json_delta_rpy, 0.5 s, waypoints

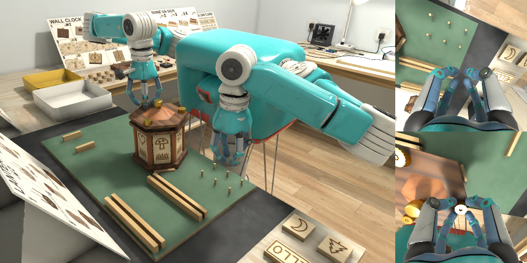R 379 -38 174, -1 0 -100, -52 -85 1, 26, tips 0 -20 123, 20 0 123, 0 20 123, -20 0 123. L 381 298 147, -1 0 -100, -92 40 1, 17, tips 0 15 123, 15 0 123, 0 -15 123, -15 0 123. Base. Camera 836 662 524, -61 -63 -48, -73 68 2

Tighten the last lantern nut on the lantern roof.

{"right": {"position": {"x": 0.1, "y": -0.2, "z": -0.3}, "rotation": {"roll": 0.0, "pitch": 0.1, "yaw": -9.0}, "grip": 0.12, "thumb": {"thumb_x": 0.0, "thumb_y": 6.3, "thumb_z": 0.0}, "index": {"index_x": -5.8, "index_y": 0.0, "index_z": 0.1}, "middle": {"middle_x": 0.0, "middle_y": -5.9, "middle_z": 0.1}, "ring": {"ring_x": 7.4, "ring_y": 0.0, "ring_z": 0.2}}, "left": {"position": {"x": 0.0, "y": -0.1, "z": 0.1}, "thumb": {"thumb_x": 0.0, "thumb_y": 0.3, "thumb_z": 0.4}, "index": {"index_x": 0.3, "index_y": 0.0, "index_z": 0.1}, "middle": {"middle_x": 0.0, "middle_y": -0.4, "middle_z": 0.2}, "ring": {"ring_x": -0.5, "ring_y": 0.0, "ring_z": 0.3}}}
